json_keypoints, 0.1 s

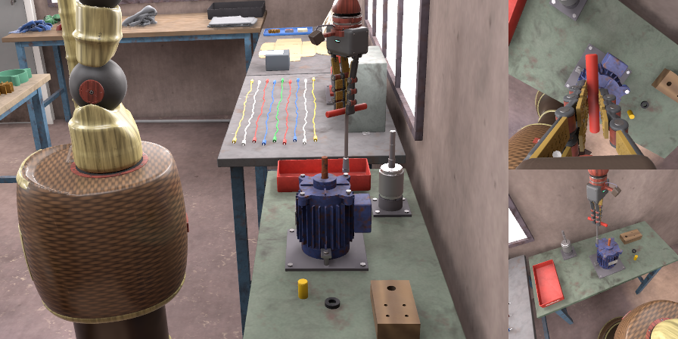R 586 -108 350, -1 0 -100, 34 -94 0, 13. Base. Camera 153 -1464 796, 14 91 -39, 98 -18 -5
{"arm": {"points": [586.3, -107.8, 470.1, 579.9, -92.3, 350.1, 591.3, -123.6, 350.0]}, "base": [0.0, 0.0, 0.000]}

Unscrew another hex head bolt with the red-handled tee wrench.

{"arm": {"points": [586.7, -107.8, 470.5, 587.3, -97.5, 350.5, 584.4, -117.6, 350.5]}, "base": [0.2, 0.1, 0.000]}
